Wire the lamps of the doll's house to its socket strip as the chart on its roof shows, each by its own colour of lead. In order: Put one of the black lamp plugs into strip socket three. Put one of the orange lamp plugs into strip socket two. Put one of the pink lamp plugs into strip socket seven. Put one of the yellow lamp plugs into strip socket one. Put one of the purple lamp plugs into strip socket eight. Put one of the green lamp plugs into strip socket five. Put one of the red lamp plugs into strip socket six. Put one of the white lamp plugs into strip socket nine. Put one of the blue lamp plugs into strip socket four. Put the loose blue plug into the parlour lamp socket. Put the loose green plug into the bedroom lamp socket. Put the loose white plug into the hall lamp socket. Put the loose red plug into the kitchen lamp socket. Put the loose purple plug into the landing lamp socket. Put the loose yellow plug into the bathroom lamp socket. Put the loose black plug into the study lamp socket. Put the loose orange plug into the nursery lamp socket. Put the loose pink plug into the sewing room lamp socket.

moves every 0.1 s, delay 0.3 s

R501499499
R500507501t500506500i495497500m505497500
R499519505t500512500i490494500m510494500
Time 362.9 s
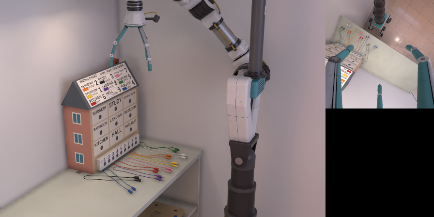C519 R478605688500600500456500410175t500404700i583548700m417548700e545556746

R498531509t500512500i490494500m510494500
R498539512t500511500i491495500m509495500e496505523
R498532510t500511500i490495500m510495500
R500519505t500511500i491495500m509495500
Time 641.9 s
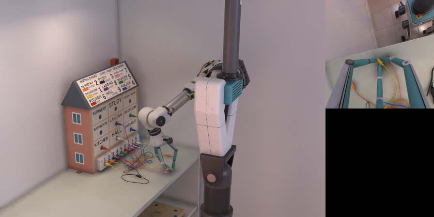C519 R512747750533594510410534473012t500486699i511506699m490506699e565635766

R502486499t500507498i487495495m512494495
R503483499i486495495m514494495
R502487499
Rm514495494
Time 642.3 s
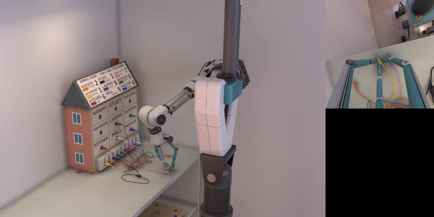C519 R512745750533594510410534473009t500489698i510504699m491504699e566634766

hold
Rm515495494
Ri485495495
R500497499i486496495m514496495
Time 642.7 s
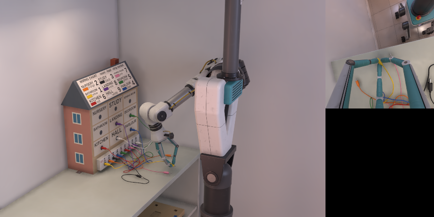C519 R513742750533594510410534473008t500489698i510504699m492504699e568632767

R500489498t500505499i487496495m513496495
R499479498t500504499e504489502
R496465497499497501500i487496495m513497495
R492455496499493503500
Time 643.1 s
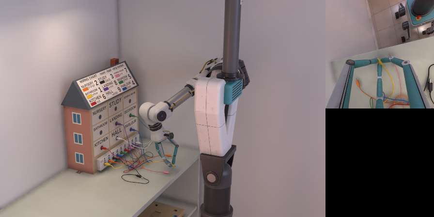C519 R513741750533594510410534473008t500489698i510505699m492504699e568632767

R486451494498483506500
R482452492498474508500i487497495
R478458491499466510500t500503499
R475464491502462510500i486497495
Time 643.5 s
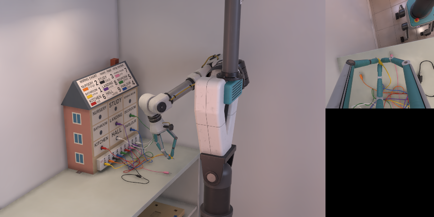C519 R511729750530595511411532468008t500489698i510505699m492505699e570628768

R472471490506460508500
R470475490511459507500e496496501
R468480489516459506500
R467484489520459506500m514497495
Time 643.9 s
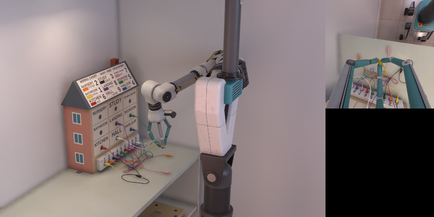C519 R501715748512597520428522434008t500489698i509505699m492505699e574623768

R467488489524460507500
R467491491526460508500t500502499
R468494492526461509500
R468495494525461509500e507509499
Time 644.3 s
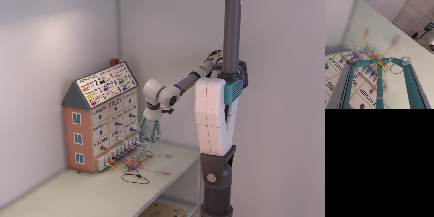C519 R488708746490591539467534412008t500489698i509505699m492505699e570623768

R468496497522462508500t500502500
R468497499520462506500
R469498502518463502500
R469499504518464499500
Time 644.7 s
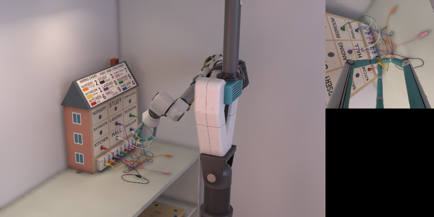C519 R474705745459574553504560420008t500489698i509505699m492505699e566628768

R468499505520466497500
R467500506523470497500m514498495
R464500508520478498500i486497495e494503500
R463500510515486499500
